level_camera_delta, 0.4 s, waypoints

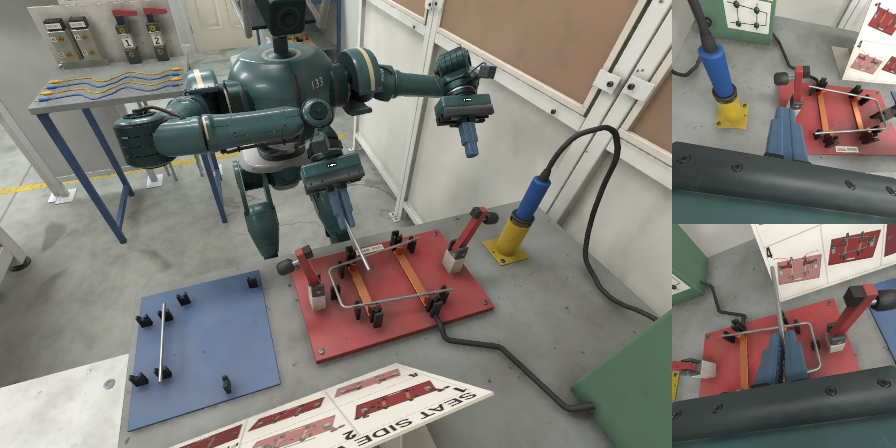R 21 445 455, 29 63 -72, -95 9 -30, 5. L 293 401 630, 13 57 -81, -99 0 -16, 0. Base. Camera 635, 0 70 71, 100 0 0

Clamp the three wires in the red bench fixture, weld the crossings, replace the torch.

R619578521500499497495 L500500500500500500501 B500500500
